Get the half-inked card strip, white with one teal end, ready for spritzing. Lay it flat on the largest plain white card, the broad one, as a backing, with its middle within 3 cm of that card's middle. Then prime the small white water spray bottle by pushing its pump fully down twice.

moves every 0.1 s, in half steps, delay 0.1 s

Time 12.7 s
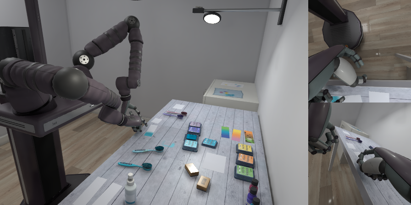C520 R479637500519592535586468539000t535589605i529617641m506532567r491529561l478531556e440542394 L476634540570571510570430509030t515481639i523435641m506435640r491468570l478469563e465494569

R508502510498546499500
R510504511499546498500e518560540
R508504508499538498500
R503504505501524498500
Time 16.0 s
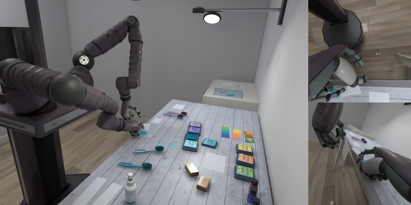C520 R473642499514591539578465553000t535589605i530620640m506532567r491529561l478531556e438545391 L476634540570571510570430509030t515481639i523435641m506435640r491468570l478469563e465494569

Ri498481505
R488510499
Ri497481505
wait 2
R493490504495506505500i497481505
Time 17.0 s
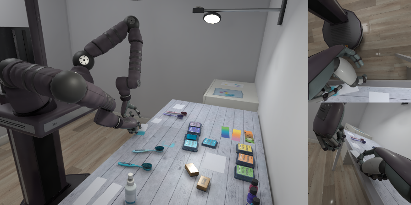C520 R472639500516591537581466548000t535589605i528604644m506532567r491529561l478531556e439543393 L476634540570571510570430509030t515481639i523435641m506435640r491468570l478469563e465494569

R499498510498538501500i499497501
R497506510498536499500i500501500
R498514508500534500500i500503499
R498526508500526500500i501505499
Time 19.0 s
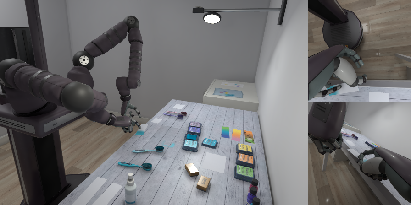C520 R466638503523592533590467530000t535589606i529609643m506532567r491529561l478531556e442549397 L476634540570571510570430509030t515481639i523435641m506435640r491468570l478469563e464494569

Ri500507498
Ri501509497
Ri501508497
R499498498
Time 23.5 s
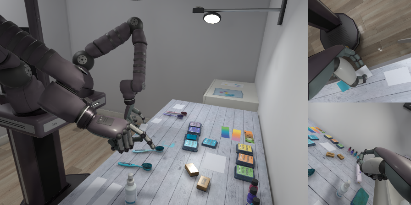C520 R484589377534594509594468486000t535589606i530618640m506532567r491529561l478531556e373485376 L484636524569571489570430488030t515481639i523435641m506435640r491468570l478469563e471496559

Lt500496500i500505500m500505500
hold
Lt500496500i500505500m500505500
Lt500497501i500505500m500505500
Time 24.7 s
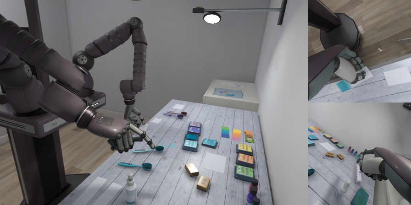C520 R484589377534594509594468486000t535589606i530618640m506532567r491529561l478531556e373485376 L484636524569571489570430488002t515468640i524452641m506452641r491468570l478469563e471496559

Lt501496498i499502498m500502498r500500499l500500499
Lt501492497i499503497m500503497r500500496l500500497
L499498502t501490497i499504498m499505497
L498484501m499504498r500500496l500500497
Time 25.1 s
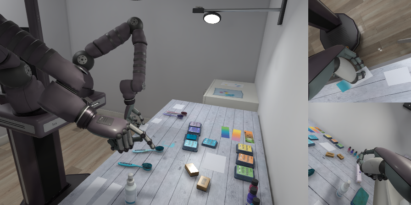C520 R484589377534594509594468486000t535589606i530618640m506532567r491529561l478531556e373485376 L484635524570571489570430488000t515467639i523453640m507453640r491468568l478468561e471496559

L500466500i499504499r500499496l500499497
L511442489m500504498l500499497
L522428479i499504498m500505498r500499497l500499497
L522442479t501492498i499504498r500499497l500499497
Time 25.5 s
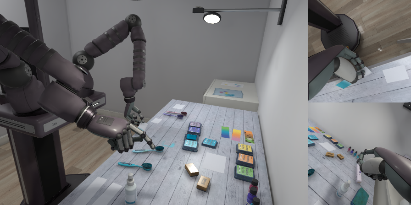C520 R484589377534594509594468486000t535589606i530618640m506532567r491529561l478531556e373485376 L485629523569571489570430488000t515465639i523454640m506453640r491467563l478468557e465488558

L514466487
Lr500499497l500499497
R499498502
Lr500499497l499499498
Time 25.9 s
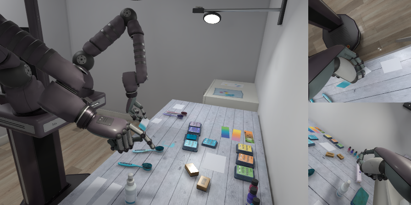C520 R484589377534594509594468486000t535589606i530618640m506532567r491529561l478531556e373485376 L488624521569571489570430488000t515465639i523454640m506454640r491466560l478467554e462485558

hold
Lt500492498i499504499r500498499l499498499
hold
L497500503
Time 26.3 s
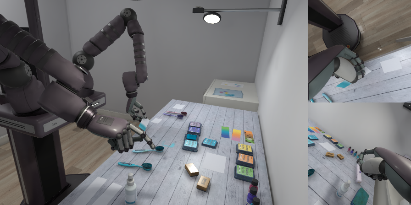C520 R484589377534594509594468486000t535589606i530618640m506532567r491529561l478531556e373485376 L488624521569571489570430488000t515465639i523454640m506454640r491464558l477465552e462485558

hold
Lt501491497
hold
hold
L517484484
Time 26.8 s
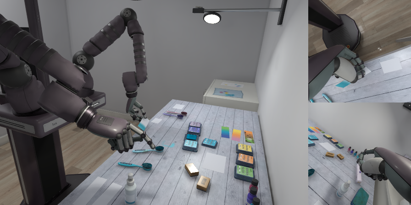C520 R484589377534594509594468486000t535589606i530618640m506532567r491529561l478531556e373485376 L488624521569571489570430488000t515465639i523454640m506454640r491463558l477464552e462485558

L538470465
L563454440e496498501
L579452428e507506498
L592462419
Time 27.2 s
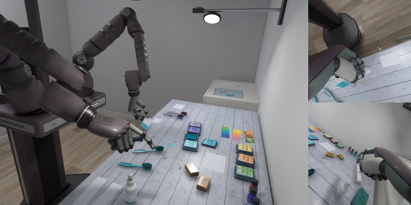C520 R484589377534594509594468486000t535589606i530618640m506532567r491529561l478531556e373485376 L495619515570571489570430488000t515465639i523454640m506454640r491463558l477464552e462484558

L598474412498502501500
L599488408
L599494408
L599496408500500500500
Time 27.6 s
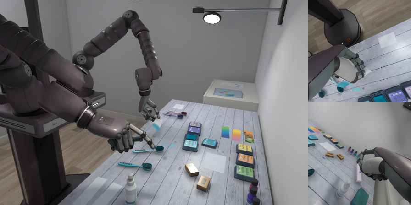C520 R484589377534594509594468486000t535589606i530618640m506532567r491529561l478531556e373485376 L511615500569572488571430488000t515465639i523454640m506454640r491463558l477464552e469491553

L599496408
L601496409500500500500
L600498411
L601498409
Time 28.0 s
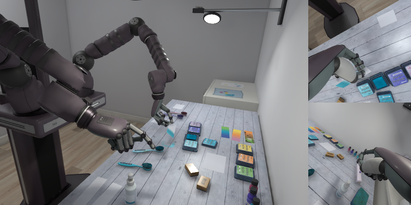C520 R484589377534594509594468486000t535589606i530618640m506532567r491529561l478531556e373485376 L528615484568572489571431488000t515465639i523454640m506454640r491463558l477464552e478501544

L599498408500500500500
L599498408
L596500412500500500500
L593512415499500502500
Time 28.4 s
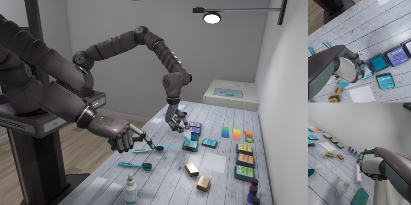C520 R484589377534594509594468486000t535589606i530618640m506532567r491529561l478531556e373485376 L546615469567573489572432488000t515465639i523454640m506454640r491463558l477464552e485513531

L587524420
L580538424499500502500
L574546433499500502500
L557552449499500502500t500491498i499505498m500504499
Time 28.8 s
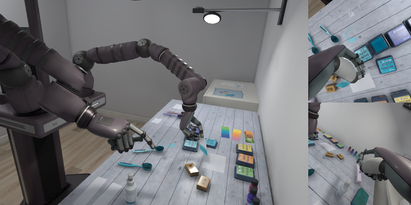C520 R484589377534594509594468486000t535589606i530618640m506532567r491529561l478531556e373485376 L560619455566575489573433488000t515465639i523454640m506454640r491463558l477464552e488531515

L540552467499500502500
L523546483499500502500
L512540495499500502500
L506526500
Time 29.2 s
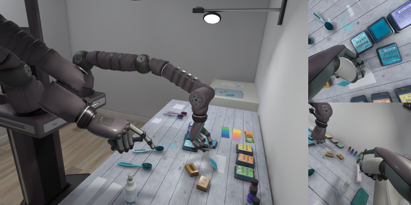C520 R484589377534594509594468486000t535589606i530618640m506532567r491529561l478531556e373485376 L567628448564576489575435488000t515465640i524454640m506454641r491463558l477464552e487546505

L501512502
hold
hold
hold
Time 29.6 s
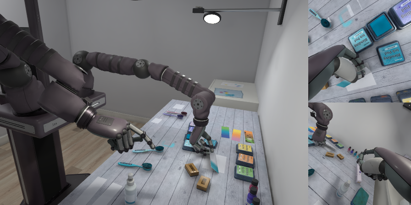C520 R484589377534594509594468486000t535589606i530618640m506532567r491529561l478531556e373485376 L568631448564576489575435488000t515465640i524454640m506454641r491463558l477464552e486548504

hold
hold
L499498504
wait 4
Rt501501500i500502500
Rt511505500i500512494m500494515r500498506l500499501
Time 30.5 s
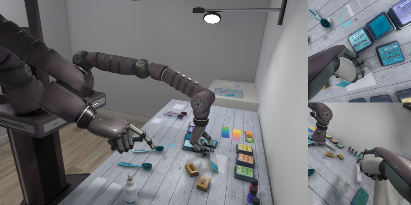C520 R484589377534594509594468486000t535589606i530618640m506532567r491529561l478531556e373485376 L568631449564576489575435488000t515465640i524454640m506454641r491463558l477464552e486548504

Rt520514494i498522488m499518561r499502541l500496514
Rt523521486i498533476m499585576r495550576l493517552
Rt518523478i497524481m499635536r491622550l481573558
Rt507517481i498514488m500612492r491627505l477606522
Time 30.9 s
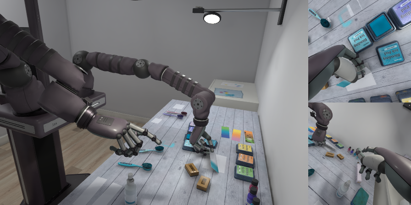C520 R484589377534594509594468486007t562609594i528651618m504610649r487580640l471548611e373485376 L568631449564576489575435488000t515465640i524454640m506454641r491463558l477464552e486548504

Rt501510487i499508492l488581492
Rt499502497i499502498m500513489r500513491
Rt502491506i494482515m499484510r501491507l502508493
Rt497474515i488435534m499426521r503445524l502482511
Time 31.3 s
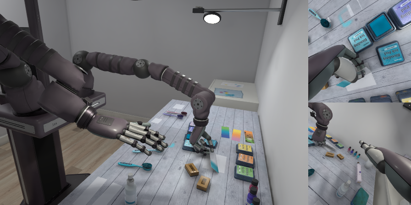C520 R484589377534594509594468486025t563616584i525653617m504660626r482651621l459630603e373485376 L568631449564576489575435488000t515465640i524454640m506454641r491463558l477464552e486548504

Rt484457515i490406529m501382485r506395497l509430512
Rt468447504i496413510m503399443r508394452l517405479
Rt468455494m506451439r507438433l516428452
Rt477471493i501480495m502491473l510472454
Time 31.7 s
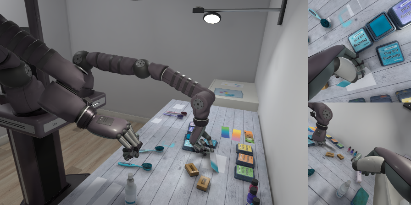C520 R484589377534594509594468486000t534560595i515550643m507536588r491532587l475535587e373485376 L568631449564576489575435488000t515465640i524454640m506454641r491463558l477464552e486548504

Ri500492497m500499491r500499485l503496480
Rt495495497m500500497r500500495l501500493
Rm500500497r500500498l500501495 Lt500495498i499502499m500503498
Rm500500499 Lt500499500i500501500m500501500
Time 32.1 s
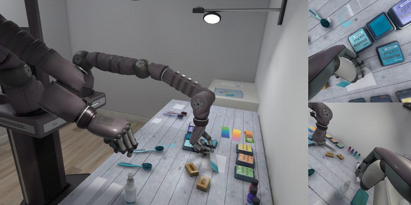C520 R484589377534594509594468486000t522547589i516543641m507535581r491532570l478531565e373485376 L568631449564576489575435488000t515466640i524454640m507454641r491463558l477464552e486548504

Lt500502500i500498500m500498500
Lt500504500i500496500m500495500
Lt500508500i502489500m500489500r500501502l500501502
Li500491500m500491500r500503507l501503506
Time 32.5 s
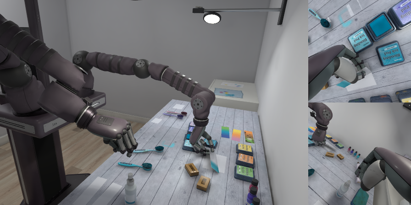C520 R484589377534594509594468486000t522547589i516542640m507535580r491532570l478532563e373485376 L568631449564576489575435488006t515470640i524449641m507449641r491464558l477464552e486548504

Lt500503500r500504508l501503507
L498498501t500499500r500503508l501503507
L493494502m500497501r500501505l500501505
L484486504r500500504
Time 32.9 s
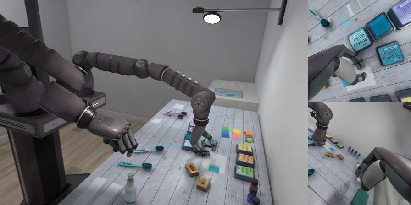C520 R484589377534594509594468486000t522547589i516542640m507535580r491532570l478532563e373485376 L568630449564576489575435488013t515473640i524444641m506445640r491468568l478468561e486547504

L478464506m500496501r500500502
L473428509500500500500m500499500
L466402520m500501500
L456394542500500500500
